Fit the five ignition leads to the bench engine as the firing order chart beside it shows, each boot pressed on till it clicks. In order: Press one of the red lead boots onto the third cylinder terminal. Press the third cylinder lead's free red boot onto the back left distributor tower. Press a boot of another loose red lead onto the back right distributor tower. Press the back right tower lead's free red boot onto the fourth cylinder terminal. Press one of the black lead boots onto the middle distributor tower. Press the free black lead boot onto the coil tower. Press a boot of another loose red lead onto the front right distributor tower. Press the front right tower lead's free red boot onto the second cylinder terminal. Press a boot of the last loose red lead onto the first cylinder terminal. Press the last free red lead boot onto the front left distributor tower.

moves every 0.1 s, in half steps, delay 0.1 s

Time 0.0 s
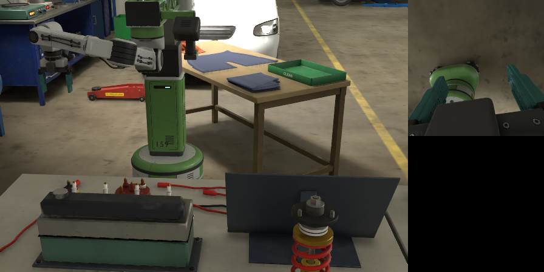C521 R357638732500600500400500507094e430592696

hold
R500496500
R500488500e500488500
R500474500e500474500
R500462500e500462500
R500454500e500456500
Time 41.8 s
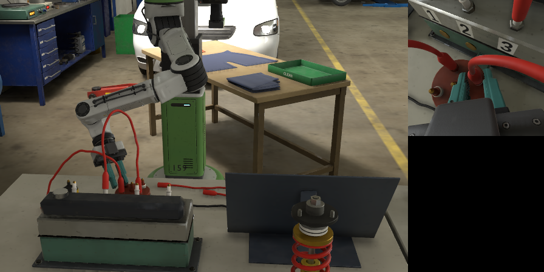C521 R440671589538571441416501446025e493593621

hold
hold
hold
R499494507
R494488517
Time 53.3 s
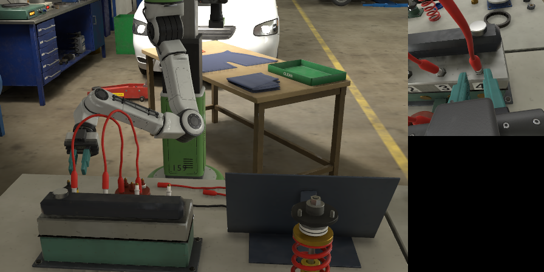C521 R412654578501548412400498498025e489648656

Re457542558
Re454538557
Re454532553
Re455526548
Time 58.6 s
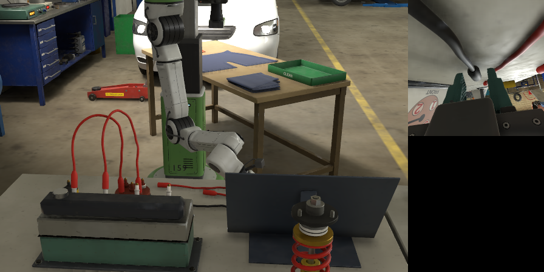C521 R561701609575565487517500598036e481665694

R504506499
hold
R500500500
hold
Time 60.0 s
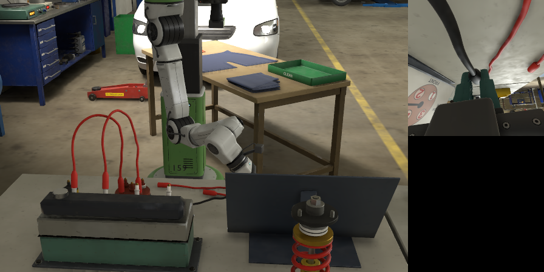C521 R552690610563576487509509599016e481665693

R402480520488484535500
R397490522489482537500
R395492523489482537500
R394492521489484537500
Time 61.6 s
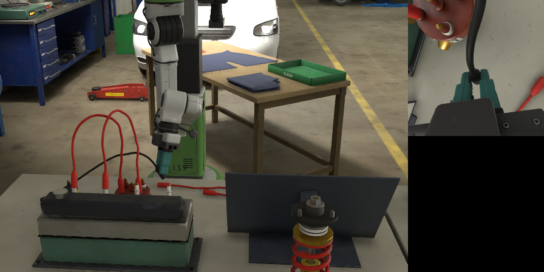C521 R466675619480592467446518582016e468667707

R426458450487484538500
R446454431489484537500
R466454421488486535500
R480466422489486530500
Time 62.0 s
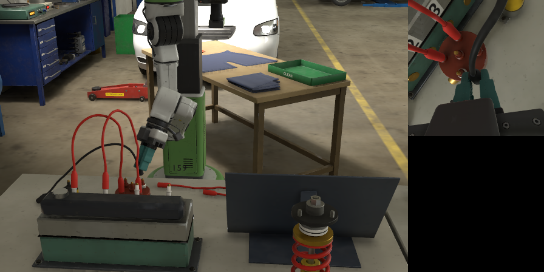C521 R452666608462581456433509574016e470667703

R488484434490488528500
R494502457492490518500
R497510477495494509500
R499510492497498503500
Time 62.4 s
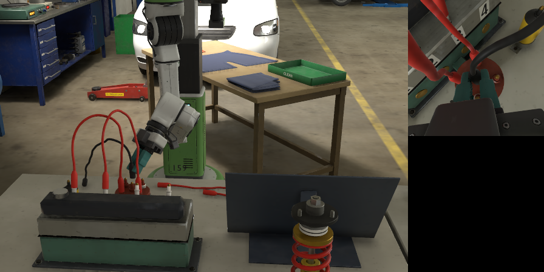C521 R449664596453572448427502568016e473666696

hold
hold
hold
hold
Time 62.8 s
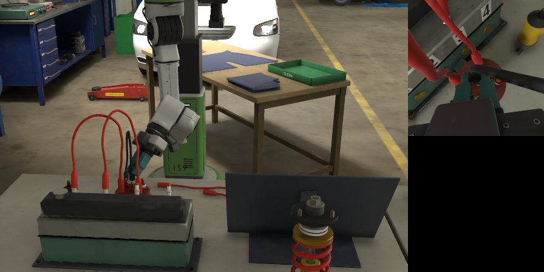C521 R449664596453571447427502568016e473666697

hold
hold
hold
R497502499
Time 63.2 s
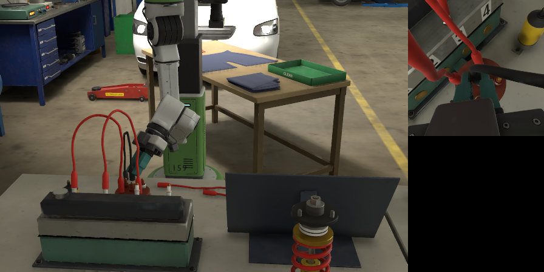C521 R449664596453571447427502568016e473666697

R497508499
R499518498
R500524500
R500528500
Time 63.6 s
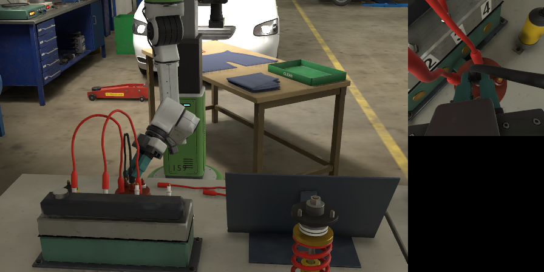C521 R448667595453571447427502568016e472667698

R500528500
R501526502
R501524502
R501520502
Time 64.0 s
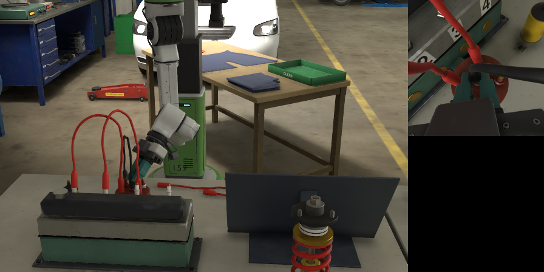C521 R448671595452569446427502568016e471667701

hold
hold
hold
hold
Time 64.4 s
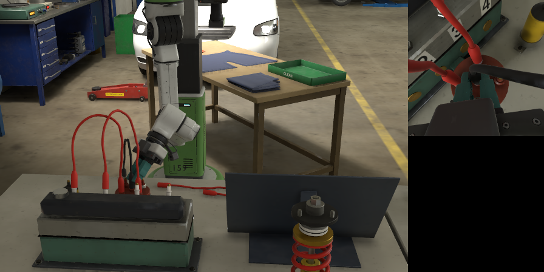C521 R448671595452569446427502568016e471667701

hold
R501512502
R501506502
R501502502
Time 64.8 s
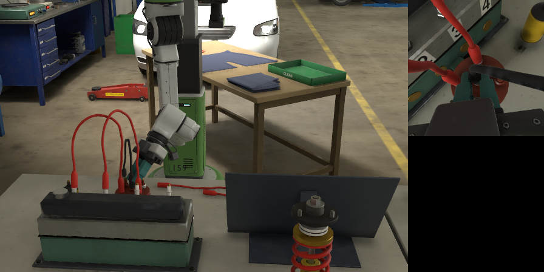C521 R448671595452569446427502568016e471667701

R501500502504500499510
R501500502502500499509
hold
hold
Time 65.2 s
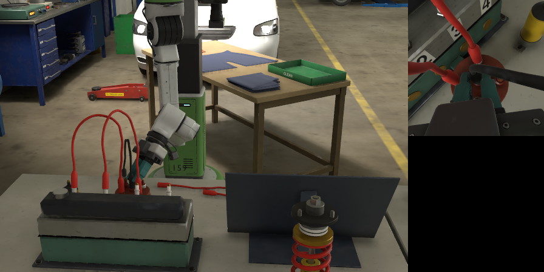C521 R448671595452570447427502568023e471667701

R500498500
hold
hold
hold
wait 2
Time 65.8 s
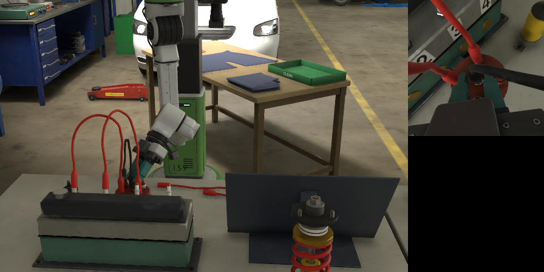C521 R448671595452570447427501568025e471667700

R503494507
R509488516502500499500
R517478532504500500500
R523472547507498501511
R522476566512498502500
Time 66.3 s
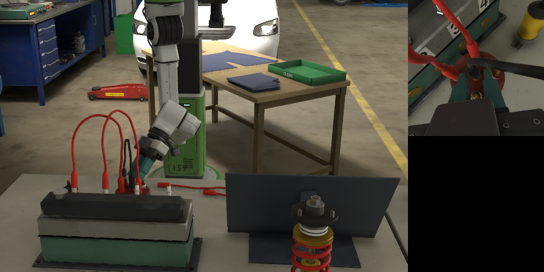C521 R450668599453571448427501568025e471667702

R518490583519498503500
R509510598523496504500
R501526605526496505500
R494536610527496504500
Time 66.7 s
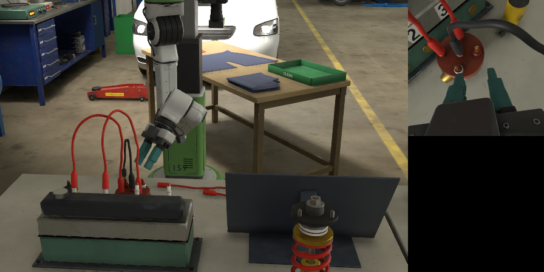C521 R454666615452576455425492566036e467667709

R491540611527496504500
R486540611527496504500
R484538612527496504500e446478580
R482536611527498504500e456474584
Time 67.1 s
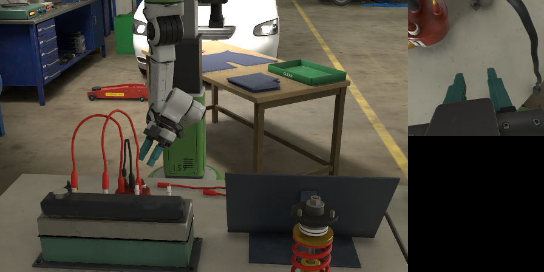C521 R453674638451581469423477560036e458665726

R479536608527496504500e483470593
R468534603527496504500e512466599
R458530594526496505500e529466594
R445528574523498504500e539470575
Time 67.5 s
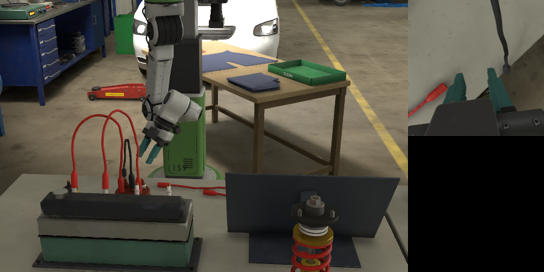C521 R448681661449585483423464552036e453659745

R439526552521498504500e539480549
R450520531516498502500e527490524
R469516515509498501500
R486508503
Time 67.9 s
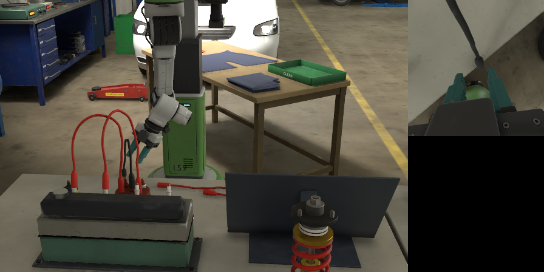C521 R437686673448585495423455545036e460654757

hold
hold
hold
hold
R492516501
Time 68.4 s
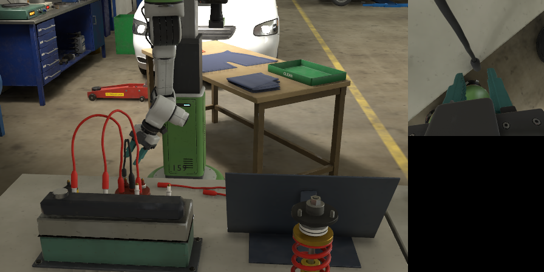C521 R435688673448585496422455544036e461654757

R483534505
R474548506
R472552505
R475542502
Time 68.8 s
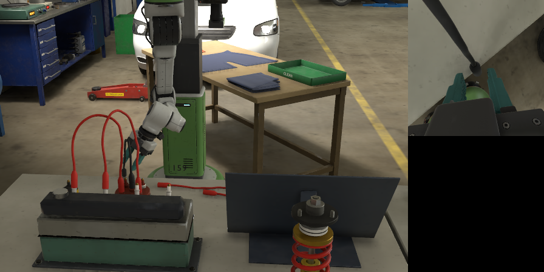C521 R431695674448585496422454544036e460653759

R485524500500500500464
R493512499
hold
R497502499
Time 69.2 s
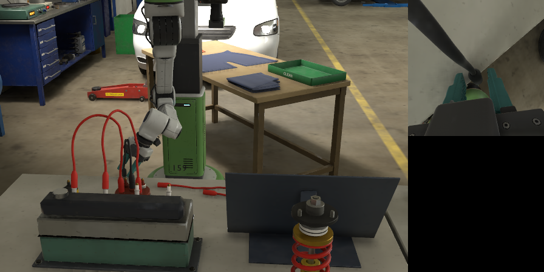C521 R428700674448585496423454544036e460652760

hold
hold
hold
hold
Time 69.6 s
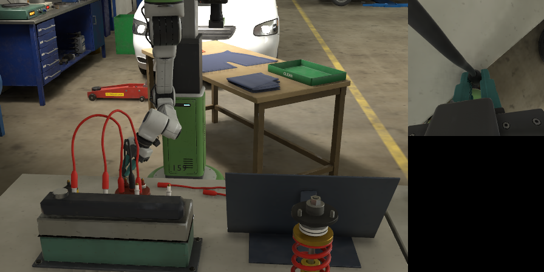C521 R428700674448585496423454544017e460653759

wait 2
R500486500
R500472496497496499500
R494454479493488494500
R484444461487480490500e480498497
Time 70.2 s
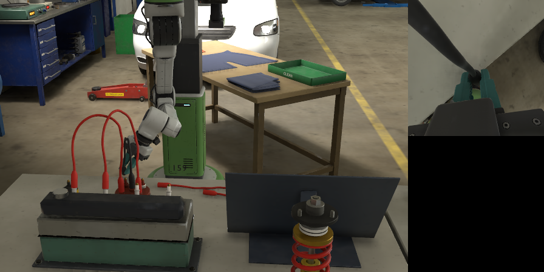C521 R428698673448585495422455543017e460652760

R474444435484472487500
R467450416481470486500
R461454403481468486500
R459456402480468487500
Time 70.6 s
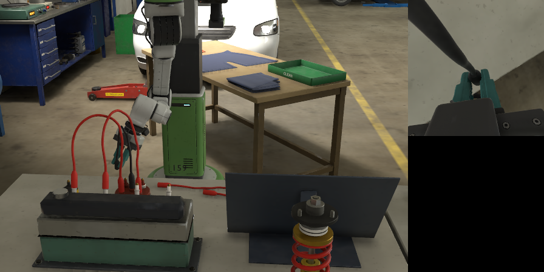C521 R423687661458588477412466532017e456654755

R458456400480468487500
R459456402479468485500e495536403
R461456402481468484500e503536383
R461458403481470486500
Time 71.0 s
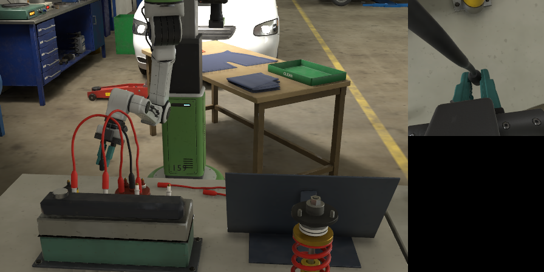C521 R414678640475587457403480514017e455662738

R467462418485474489500
R472470436486480491500
R478474444488482492500
R475472439488480492500e539478334
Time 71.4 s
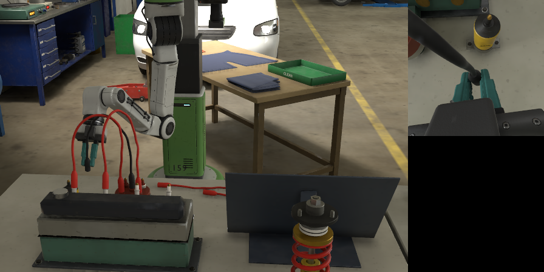C521 R407670623493582444401490497017e461667707

R470466426487476490500e511460330
R466464421485474489500e484450353
R470476426485474489500e471454391
R481492441486480491500
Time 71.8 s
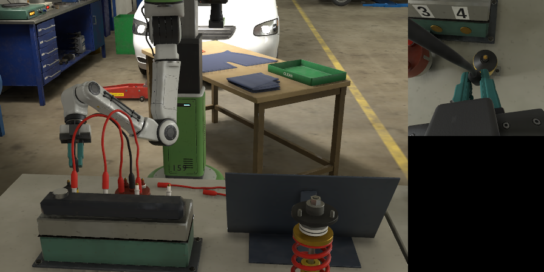C521 R401664608510576436402496481017e464660674

R490506463491488493500
R497510482495494498500
hold
hold
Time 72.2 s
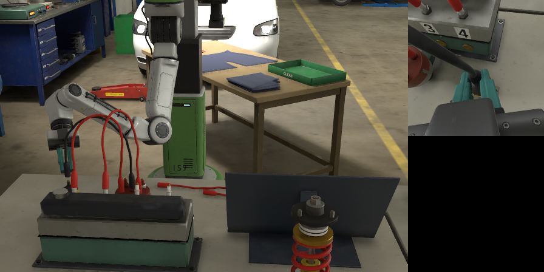C521 R398664600521571432404499471017e460656665

hold
hold
R501504502
R501510502
R501518502
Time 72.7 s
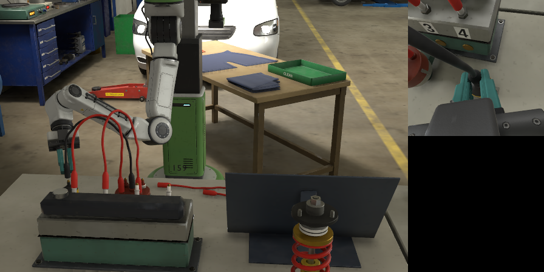C521 R398664600520571432404499470017e460656665

R501524502
R501528502
R501530502
R501530502
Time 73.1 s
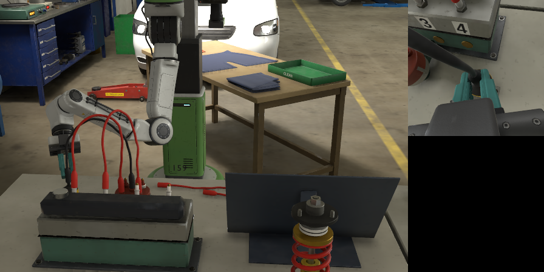C521 R398669600520570432404499471017e461657668

R501526504
R501526504
hold
hold
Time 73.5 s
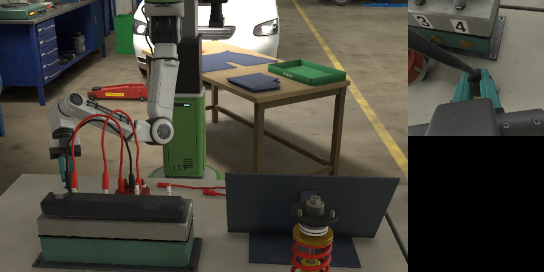C521 R398671599520569430404498471017e461658670

R501512504
R501506502
R501502502
R501500502504500499510
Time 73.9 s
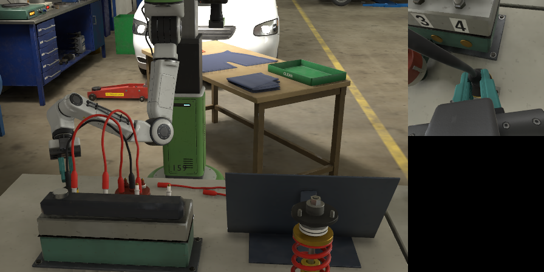C521 R398671599520570431404499471017e461658670

R501500502502500499508
hold
hold
hold
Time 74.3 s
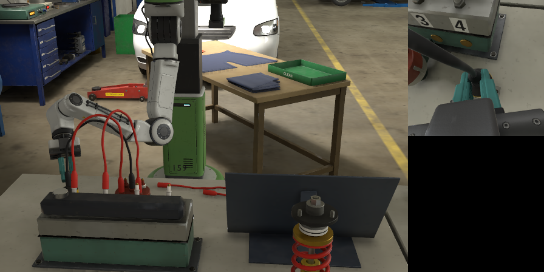C521 R398671599520570432404499471018e461658669

hold
hold
hold
R499494507
R497486519
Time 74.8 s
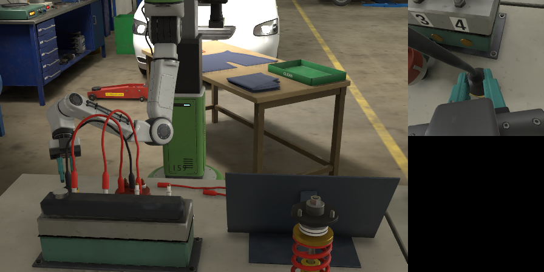C521 R399671600520571432404499471025e461658669

R496476538503498503500
R494470550507496506500
R495478536e486504512
R499492513503498501500e481510527
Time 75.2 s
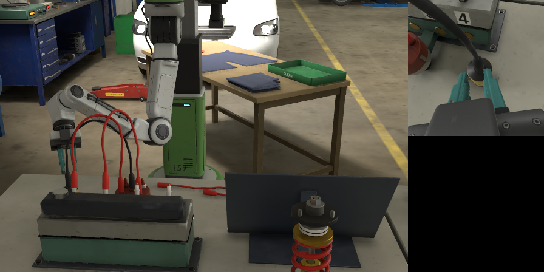C521 R397666607519573434405498469025e460658670

Re478512537
Re478510537
Re481510533
Re482508531
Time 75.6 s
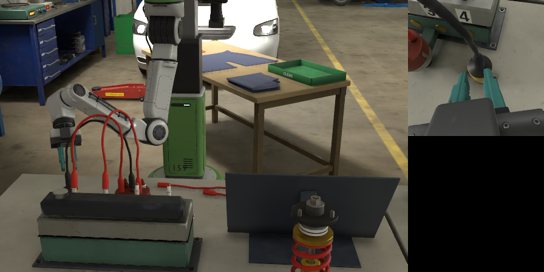C521 R398666608520573435405498469025e456660677

Re483506528
Re483506526
Re484506524
Re485504521
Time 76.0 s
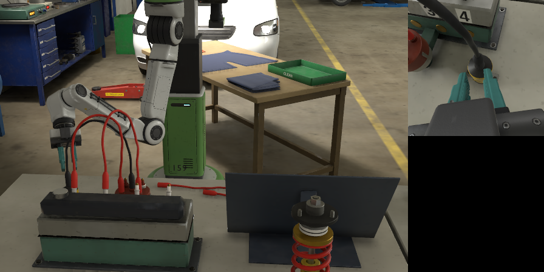C521 R398666608520573435405498469025e452662683

R498498501e487502520
Re487502520
Re487502520
Re488502520
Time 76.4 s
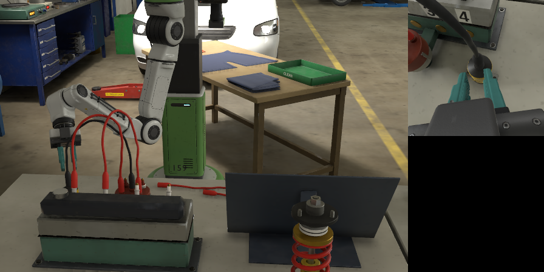C521 R397666608520573435405498469025e449662687

Re488502518
Re488502518
Re488500518
Re488500518
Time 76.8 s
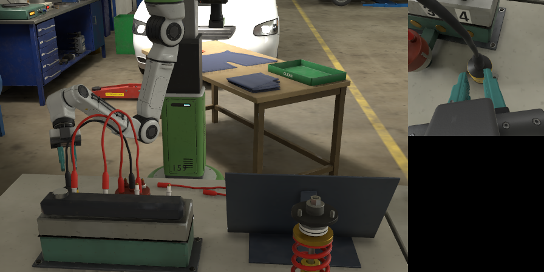C521 R397666608520573435405498469025e446663691

Re488500518
Re486500519
Re486500519
Re486500519
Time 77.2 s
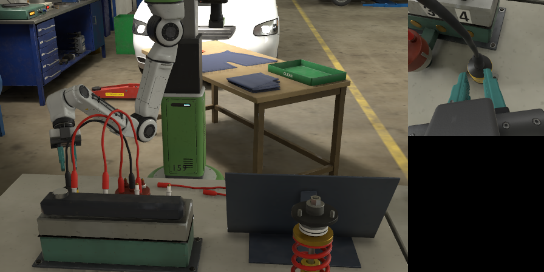C521 R398666608520573435405498469025e444663695

Re484498519
Re483498522
Re481496523
Re481496523
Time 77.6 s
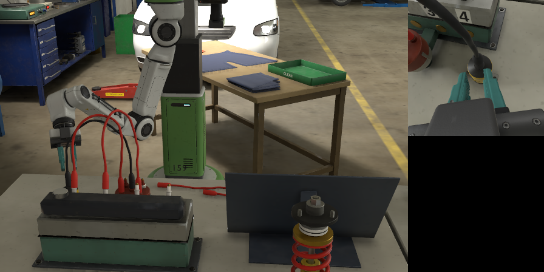C521 R397666608520573435405498469025e440662699

R501500502e480494525
Re476494527
Re473492528
Re469490530
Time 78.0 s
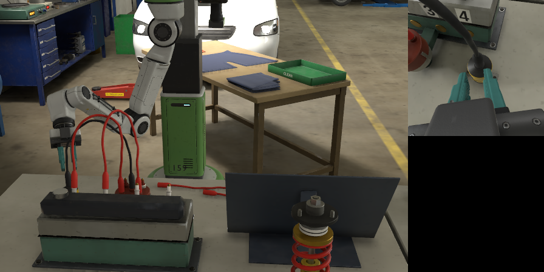C521 R398666608520573435405498469025e436661704

Re466486533
R500498500500500500511e461482537
R511498517507496506500e477488533
R532496543514490514500e501500523
